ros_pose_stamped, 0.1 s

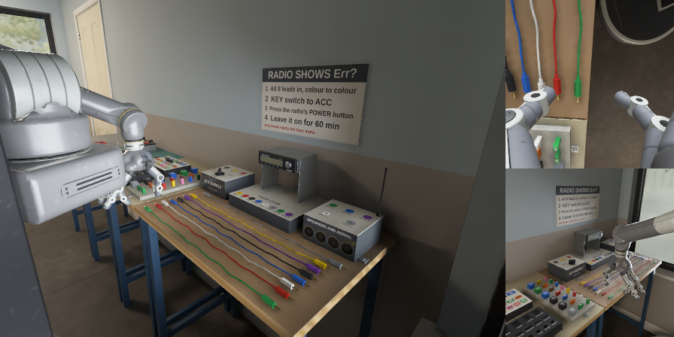R 466 176 932, 0 -2 -100, -90 44 -1, 88, tips 0 -63 176, 30 124 157, 0 48 177, -30 125 157. Base. Camera -263 -508 1323, 90 32 -29, 34 -94 1
pose: {position: {x: 0.4661, y: 0.1762, z: 0.9322}, orientation: {x: 0.529, y: -0.849, z: 0.009, w: 0.005}}
gripper: {position: 0.0875}
thumb: {thumb_x: 0.0000, thumb_y: -0.0633, thumb_z: 0.1760}
index: {index_x: 0.0303, index_y: 0.1243, index_z: 0.1572}
middle: {middle_x: 0.0000, middle_y: 0.0476, middle_z: 0.1768}
ring: {ring_x: -0.0303, ring_y: 0.1247, ring_z: 0.1569}
base: {forward: 0.0000, left: 0.0000, turn_left: 0.000}

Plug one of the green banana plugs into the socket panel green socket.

pose: {position: {x: 0.4707, y: 0.1825, z: 0.9133}, orientation: {x: 0.529, y: -0.849, z: 0.004, w: 0.001}}
gripper: {position: 0.0749}
thumb: {thumb_x: 0.0000, thumb_y: -0.0533, thumb_z: 0.1760}
index: {index_x: 0.0303, index_y: 0.1250, index_z: 0.1573}
middle: {middle_x: 0.0000, middle_y: 0.0437, middle_z: 0.1740}
ring: {ring_x: -0.0303, ring_y: 0.1243, ring_z: 0.1572}
base: {forward: 0.0001, left: 0.0000, turn_left: 0.000}
